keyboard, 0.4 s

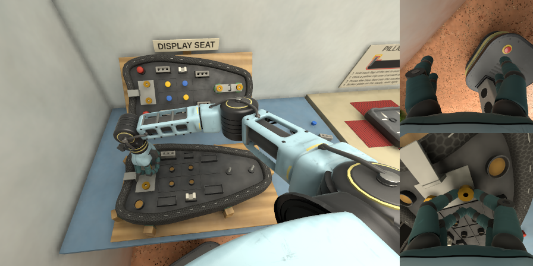R -182 563 296, 8 100 -2, 23 0 97, 21, tips 18 -19 131, 19 18 130, -19 6 127, -19 -6 126. L -284 968 -220, 0 100 0, 54 0 84, 112, tips 19 66 131, 19 -66 131, -19 -66 131, -19 66 131. Base. Head -29 50. Camera 1452, 0 77 64, 100 0 0

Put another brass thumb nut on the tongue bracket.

R> d1 w6 q18 z5 thumb 0 -13 2 index 0 23 8 middle 0 7 2 ring 0 -7 1
